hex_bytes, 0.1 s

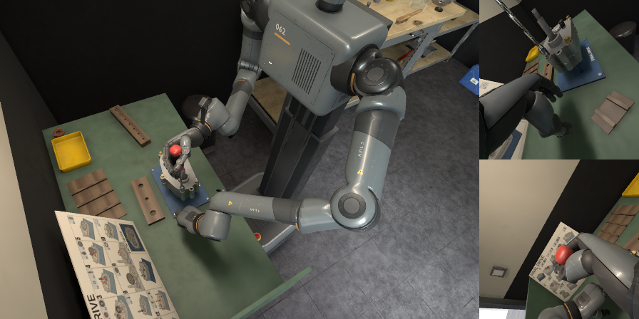R -102 664 418, 7 1 -100, -95 31 -6, 0, tips 19 49 120, 25 59 126, 6 47 122, -14 58 122. L -60 927 367, 0 100 0, 79 0 -62, 58, tips 16 -9 124, 27 -84 125, 6 -84 125, -13 -40 67. Base. Camera 1807, 8 82 57, 99 -10 0

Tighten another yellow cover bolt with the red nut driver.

8047F67F88607CE7D5C9F7F37AB80480084580280083180280080F80B80080080080080080064E8008008008008008008008008008008008007FD800803
